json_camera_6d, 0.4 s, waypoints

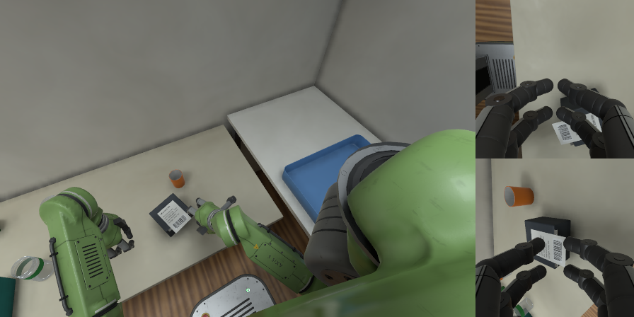R -128 189 697, -48 13 87, 59 78 21, 20, tips 19 -18 146, 18 18 147, -18 18 147, -18 -18 147. L -349 256 632, 0 59 81, -47 -71 52, 4, tips 19 10 147, 18 -10 147, -18 -10 147, -18 10 147. Base. Camera 852, 0 -59 -81
{"right": {"position": [-0.128, 0.189, 0.697], "rotation": [0.652, -0.612, 0.448, 0.591, 0.780, 0.206], "gripper": 0.020, "thumb": [0.019, -0.018, 0.146], "index": [0.018, 0.018, 0.147], "middle": [-0.018, 0.018, 0.147], "ring": [-0.018, -0.018, 0.147]}, "left": {"position": [-0.349, 0.256, 0.632], "rotation": [-0.883, 0.378, -0.277, -0.469, -0.712, 0.522], "gripper": 0.004, "thumb": [0.019, 0.010, 0.147], "index": [0.018, -0.010, 0.147], "middle": [-0.018, -0.010, 0.147], "ring": [-0.018, 0.010, 0.147]}, "base": [0.000, 0.000, 0.000]}

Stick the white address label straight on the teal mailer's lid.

{"right": {"position": [-0.168, 0.241, 0.711], "rotation": [0.656, -0.610, 0.445, 0.432, 0.787, 0.441], "gripper": 0.021, "thumb": [0.019, -0.018, 0.147], "index": [0.018, 0.018, 0.147], "middle": [-0.018, 0.018, 0.147], "ring": [-0.018, -0.018, 0.147]}, "left": {"position": [-0.349, 0.256, 0.632], "rotation": [-0.883, 0.378, -0.277, -0.469, -0.713, 0.522], "gripper": 0.004, "thumb": [0.019, 0.010, 0.147], "index": [0.018, -0.010, 0.147], "middle": [-0.018, -0.010, 0.147], "ring": [-0.018, 0.010, 0.147]}, "base": [0.000, 0.000, 0.000]}
